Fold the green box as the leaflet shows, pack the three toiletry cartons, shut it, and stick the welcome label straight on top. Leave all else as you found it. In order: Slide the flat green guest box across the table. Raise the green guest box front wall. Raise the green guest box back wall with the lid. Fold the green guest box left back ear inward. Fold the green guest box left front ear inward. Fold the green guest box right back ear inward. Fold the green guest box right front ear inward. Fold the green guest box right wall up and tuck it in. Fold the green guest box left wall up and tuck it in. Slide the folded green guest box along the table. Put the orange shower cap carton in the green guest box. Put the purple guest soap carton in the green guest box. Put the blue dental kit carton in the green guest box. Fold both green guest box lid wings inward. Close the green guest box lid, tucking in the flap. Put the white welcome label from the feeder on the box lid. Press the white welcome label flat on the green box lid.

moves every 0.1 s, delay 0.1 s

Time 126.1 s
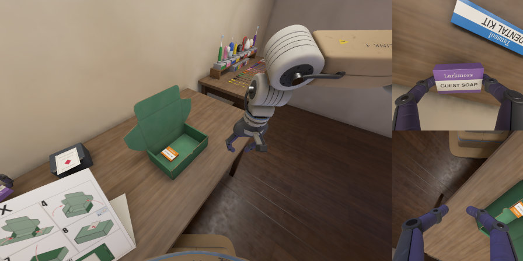C545 R539594320500599510400500499031t500476646i500523647e588516295 L319624291482598506469500405073t500547646i500458646e360542243 E500544

L505486504
hold
L501498499
L505496501
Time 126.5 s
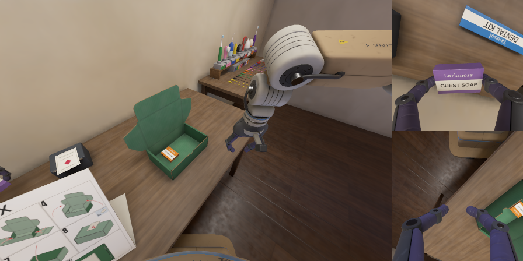C545 R539594320500599510400500499031t500476646i500523647e588516295 L321619293482598506469500405073t500547646i500458646e360540244 E500544

L520487513500502500500
L537477526500504500500
L546473531500506500500e507483517
L549474530500507500500e509476521
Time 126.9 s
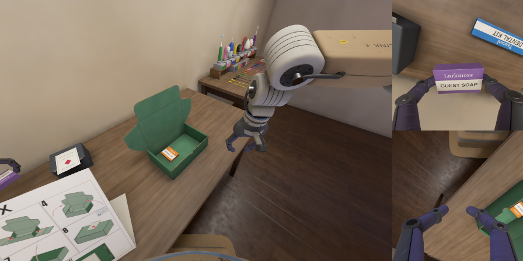C545 R539594320500599510400500499031t500476646i500523647e588516295 L331613301482598506466500406073t500547646i500458646e361538247 E500544

L551474526500507499500e510473519
L553475522500507498500e512472519
L556475519500507498500e514473521
L557476515499507499500e515475520
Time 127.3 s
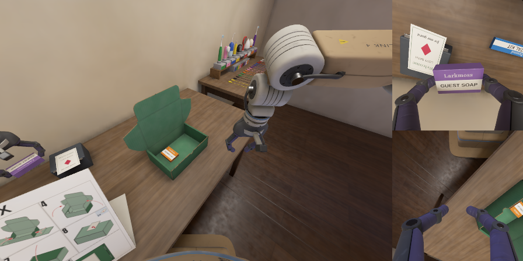C545 R538594320500599510400500499031t500476646i500523647e588516295 L352603312483598508456500410073t500547646i500458646e364528253 E500544

L558477510499506499500e516476518
L558477507500506498500e517476516
L558476503500506498500e518476515
L559476500500506499500e522472515
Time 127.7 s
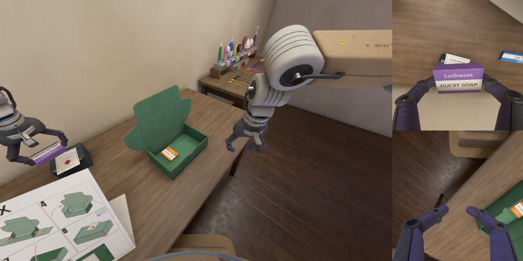C545 R538594320500599510400500499031t500476646i500523647e587516295 L375594316484598509448500414073t500547646i500458646e370518260 E500544

L560477499500505499500e528466514
L561477499499505499500e532467514
L561476499499505499500e532473516
L560477499500505499500e534475514
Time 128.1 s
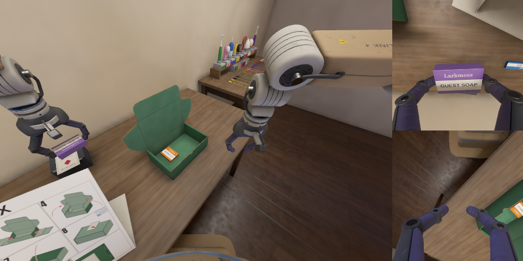C545 R538594320500599510400500499031t500476646i500523647e587516295 L399585317485598510442499418073t500547646i500458646e380504265 E500544

L561479500500506499500e539474513
L562484500500506499500e542479515
L564489501500505499500e543487519
L565496503500505499500e545493522
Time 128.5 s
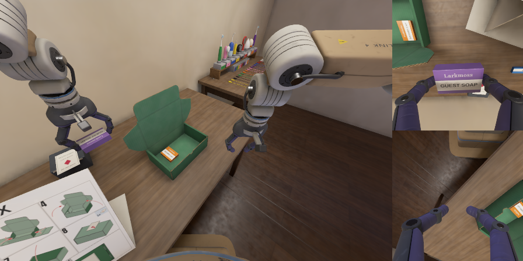C545 R538594320500599510400500499031t500476646i500523647e587516295 L424577317485598512436500423073t500547646i500458646e395494270 E500544

L563505507500505499500e547500524
L560514511500505500500e549507526
L551524518501504500500e547516527
L544533524501504499500e543525529
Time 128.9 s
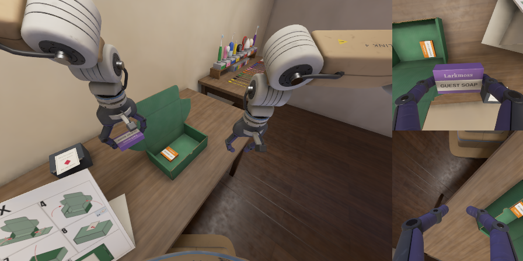C545 R538594320500599510400500499031t500476646i500523647e587516295 L449581321485598512431499427073t500547646i500458646e415493280 E500544

L538538527501503499500e539533528
L536540529501503499500
L534541530502503500500
L531537527502503500500
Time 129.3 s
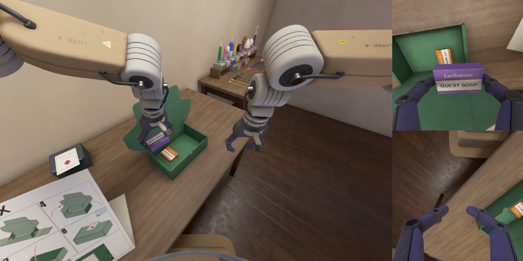C545 R538594320500599510400500499031t500476646i500523647e587516295 L465598333486598513429499430073t500547646i500458646e433505291 E500544

L520524517
hold
L499500500
hold
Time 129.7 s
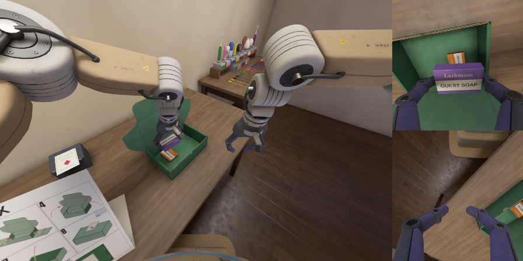C545 R538594319500599510400500499031t500476646i500523647e586516295 L471606339486598514427499431073t500547646i500458646e444515294 E500544

hold
hold
L498499500
hold
L498499499
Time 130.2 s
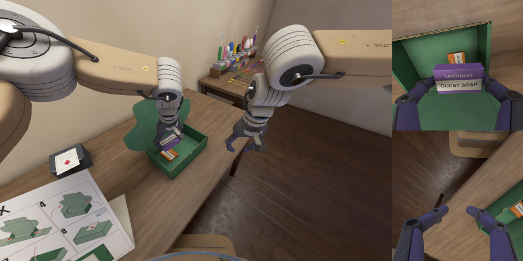C545 R538594319500599510400500499031t500476646i500523647e587516295 L471606340486598515427500432073t500547646i500458646e444515294 E500544

hold
hold
hold
B502498502
B509491507
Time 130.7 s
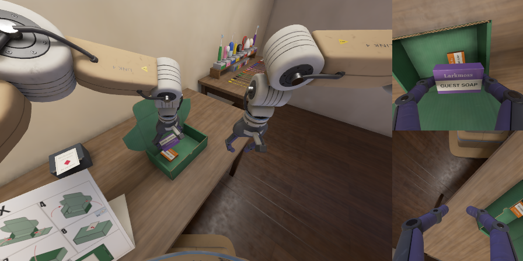C545 R538594319500599510400500499031t500476646i500523647e587516295 L471607340486598515427500432073t500547646i500458646e444515295 E500544

B519481513
B528472519
B534466524
B537464525
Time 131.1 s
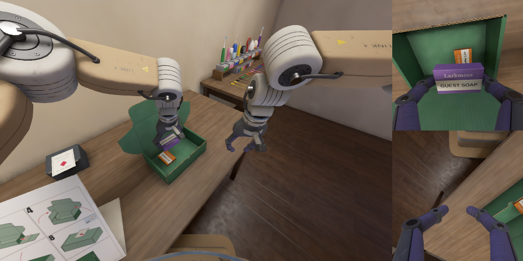C545 R538594320500599510400500499031t500476646i500523647e586517293 L471607340486598515427500432073t500547646i500458646e444516294 E500544

B535466524
B529471520
B521479515
B512488509
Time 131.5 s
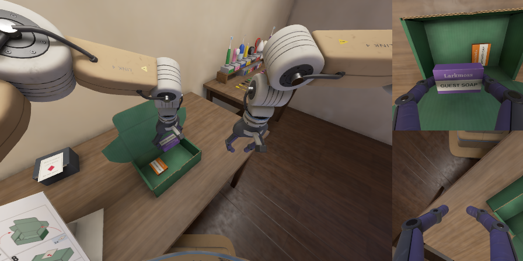C546 R538594319500599510400500499031t500476646i500523647e585516292 L471607339486598515427500432073t500547646i500458646e442515293 E500544

hold
hold
hold
hold
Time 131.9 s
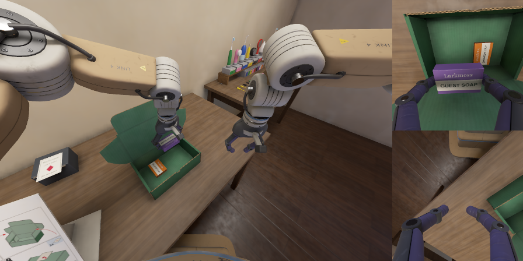C545 R538594319500599511400500499031t500476646i500523647e587516295 L471606339486598515427500432073t500547646i500458646e443515295 E500544

hold
hold
hold
L499502499
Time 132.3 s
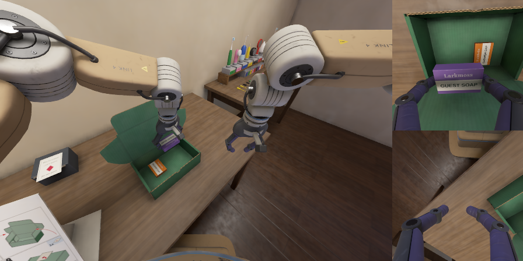C545 R538594319500599510400500499031t500476646i500523647e586516295 L471607340486598515427500432073t500547646i500458646e444515294 E500544

L497519505
L496537510e505537511
L495547511e503548512
L494547508501499500500e502546509
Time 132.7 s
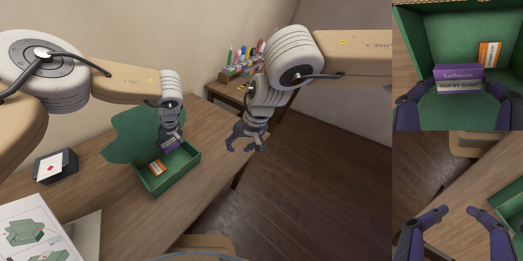C545 R538594320500599510400500499031t500476646i500523647e587516295 L470617343486598514427500431073t500547646i500458646e445522297 E500544

L495537504e502537505
L497528501
L498521500
L498518500
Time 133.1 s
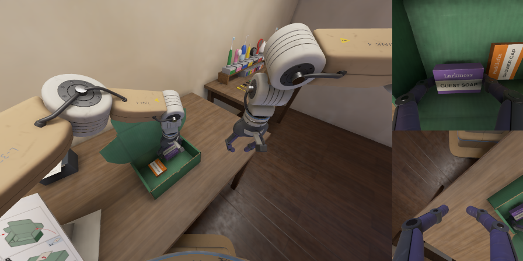C545 R538594319500599510400500499031t500476646i500523647e587516295 L469632345486598515428500431073t500547646i500458646e445538299 E500544

L498511500e503516500
hold
hold
hold
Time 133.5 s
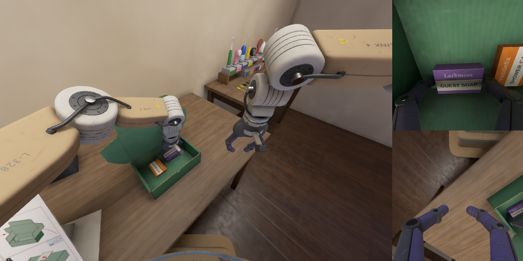C545 R538594319500599510400500499031t500476646i500523647e587516295 L468637346486598515428500431073t500547646i500458646e446543299 E500544

hold
hold
L499498498
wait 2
Lt500495500i500507500
Lt500499500i500500501
Lt500502500i500498500
